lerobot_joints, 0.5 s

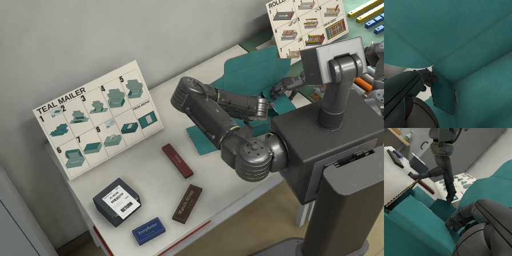R joints 86 51 -127 85 7 42 57, 492 -161 72, 7 47 -88, 12 87 47, 64, tips 12 2 106, 17 77 106, 3 81 105, -11 77 102, -23 78 90. L joints 92 16 -125 113 42 -80 130, 462 43 64, 4 0 -100, -96 -27 -4, 81, tips 14 31 89, 18 -110 90, 3 -111 90, -11 -111 87, -26 -106 69. Torso joints 791. Base. Camera -549 598 1391, 61 -22 -76, -39 -92 -5
{"right_j1.pos": 85.9, "right_j2.pos": 50.9, "right_j3.pos": -126.6, "right_j4.pos": 85.3, "right_j5.pos": 7.1, "right_j6.pos": 41.7, "right_j7.pos": 57.0, "right_grip.pos": 79, "right_thumb_x.pos": 12.5, "right_thumb_y.pos": 2.4, "right_thumb_z.pos": 105.7, "right_index_x.pos": 17.2, "right_index_y.pos": 77.1, "right_index_z.pos": 105.9, "right_middle_x.pos": 3.3, "right_middle_y.pos": 81.1, "right_middle_z.pos": 105.5, "right_ring_x.pos": -10.6, "right_ring_y.pos": 77.1, "right_ring_z.pos": 102.0, "right_little_x.pos": -23.0, "right_little_y.pos": 78.3, "right_little_z.pos": 90.1, "left_j1.pos": 92.5, "left_j2.pos": 16.0, "left_j3.pos": -125.1, "left_j4.pos": 113.2, "left_j5.pos": 41.6, "left_j6.pos": -79.5, "left_j7.pos": 129.9, "left_grip.pos": 100, "left_thumb_x.pos": 13.8, "left_thumb_y.pos": 31.2, "left_thumb_z.pos": 89.1, "left_index_x.pos": 17.8, "left_index_y.pos": -109.8, "left_index_z.pos": 90.0, "left_middle_x.pos": 3.4, "left_middle_y.pos": -111.3, "left_middle_z.pos": 90.3, "left_ring_x.pos": -10.7, "left_ring_y.pos": -111.0, "left_ring_z.pos": 87.5, "left_little_x.pos": -26.0, "left_little_y.pos": -105.6, "left_little_z.pos": 69.3, "t1.pos": 790.9, "forward.pos": 0.0, "left.pos": 0.0, "turn_left.pos": 0.0}

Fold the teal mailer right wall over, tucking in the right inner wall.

{"right_j1.pos": 86.0, "right_j2.pos": 50.6, "right_j3.pos": -126.8, "right_j4.pos": 85.0, "right_j5.pos": 7.0, "right_j6.pos": 41.7, "right_j7.pos": 57.3, "right_grip.pos": 73, "right_thumb_x.pos": 12.4, "right_thumb_y.pos": 5.8, "right_thumb_z.pos": 105.7, "right_index_x.pos": 17.2, "right_index_y.pos": 75.0, "right_index_z.pos": 105.9, "right_middle_x.pos": 3.3, "right_middle_y.pos": 78.7, "right_middle_z.pos": 105.5, "right_ring_x.pos": -10.6, "right_ring_y.pos": 75.0, "right_ring_z.pos": 102.0, "right_little_x.pos": -23.0, "right_little_y.pos": 76.8, "right_little_z.pos": 91.2, "left_j1.pos": 91.7, "left_j2.pos": 15.8, "left_j3.pos": -125.3, "left_j4.pos": 112.1, "left_j5.pos": 41.7, "left_j6.pos": -78.7, "left_j7.pos": 129.7, "left_grip.pos": 100, "left_thumb_x.pos": 15.6, "left_thumb_y.pos": 31.2, "left_thumb_z.pos": 88.6, "left_index_x.pos": 17.8, "left_index_y.pos": -109.2, "left_index_z.pos": 90.1, "left_middle_x.pos": 4.4, "left_middle_y.pos": -105.4, "left_middle_z.pos": 94.3, "left_ring_x.pos": -10.6, "left_ring_y.pos": -110.7, "left_ring_z.pos": 88.1, "left_little_x.pos": -25.6, "left_little_y.pos": -105.1, "left_little_z.pos": 69.8, "t1.pos": 790.4, "forward.pos": 0.0, "left.pos": -0.1, "turn_left.pos": 0.0}
